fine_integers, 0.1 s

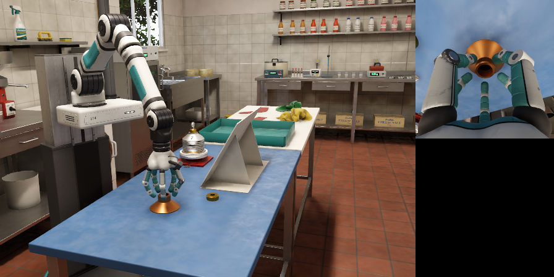R 623 -72 58, 0 0 -100, -88 -47 0, 56, tips 0 -36 147, 35 -11 146, 21 29 146, -21 29 146, -34 -11 147. Base. Camera 1572 -865 543, -66 71 -24, 73 68 -2
62260,-7221,5770,-26952,16091,-50,5619,0,-3605,14654,3461,-1127,14611,2133,2900,14635,-2147,2920,14619,-3401,-1081,14671,0,0,0

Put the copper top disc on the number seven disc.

62265,-7163,4557,-26980,16108,30,5589,0,-3537,14654,3466,-1138,14605,2087,2856,14633,-2158,2921,14614,-3349,-1090,14677,-2,-1,0
